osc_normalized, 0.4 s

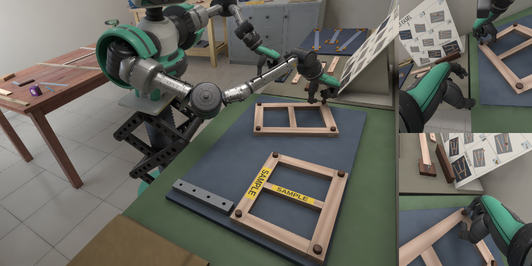R 654 54 49, 0 0 -100, 77 63 0, 14, tips 17 27 107, 17 67 108, 6 43 72, -10 40 62, -22 40 56. L 460 164 93, 4 -18 -98, -98 -18 -1, 64, tips 15 -7 124, 24 -86 125, 7 -86 125, -10 -41 66, -21 -39 60. Base. Camera 604 -827 519, -38 73 -56, 92 37 -13

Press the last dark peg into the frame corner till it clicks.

[-0.006, -0.008, -0.105, 0.000, 0.000, 0.000, 0.72, 0.000, 0.000, 0.000, 0.000, 0.000, 0.000, 0.000, -0.002, 0.007, 0.000, -0.001, 0.008, -0.003, 0.001, 0.008, 0.000, 0.000, 0.000, 0.000, 0.000, 0.000, -0.33, 0.000, 0.000, 0.000, 0.000, 0.000, 0.000, 0.000, 0.000, 0.000, 0.000, 0.000, 0.000, 0.000, 0.000, 0.000, 0.000, 0.000, 0.000]
